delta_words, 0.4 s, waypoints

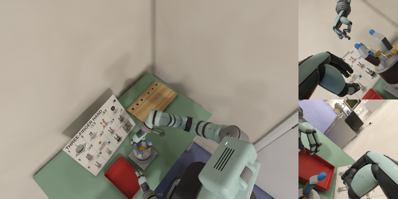R -81 1032 364, -15 98 -9, -81 -18 -56, 0, tips 18 37 68, 15 40 105, 5 37 62. L -71 1131 229, -36 72 60, 37 70 -61, 24, tips 13 -21 104, 18 -58 105, 4 -58 105. Base. Camera 2086, -1 85 53, 100 1 0

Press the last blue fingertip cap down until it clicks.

R right 14 down 21 near 28 tipaway 0t500500500i500500500m500500500 L right 0 close 1t500500500i500500501m500500500 B500500500
